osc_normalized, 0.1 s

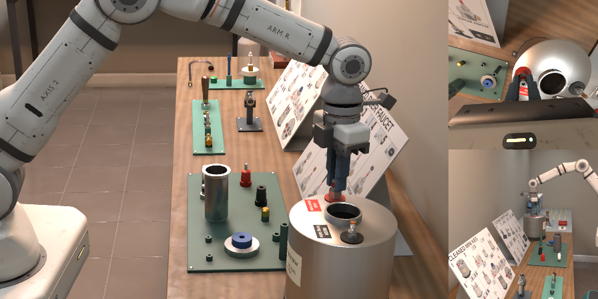R 649 131 1025, 1 0 -100, 49 -87 1, 14. Camera 546 -947 1556, -8 91 -40, 100 10 1

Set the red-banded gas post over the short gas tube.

[0.003, -0.002, -0.001, 0.002, 0.007, -0.004, 0.84]
